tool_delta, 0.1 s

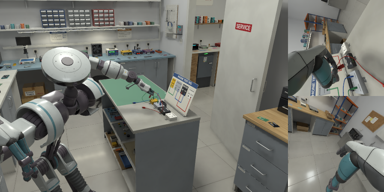R -375 423 517, 0 100 0, 92 0 -40, 119, tips 21 -14 152, 30 130 154, 6 130 155. L 72 749 1884, 56 68 47, -65 0 76, 0, tips 23 -47 134, 28 -64 136, 9 -56 79. Base. Camera 1825, 0 38 93, 100 0 0

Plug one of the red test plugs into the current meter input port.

R500501500500500500500 L488487503483488485500t503488494i502511493m500500500 B500500500
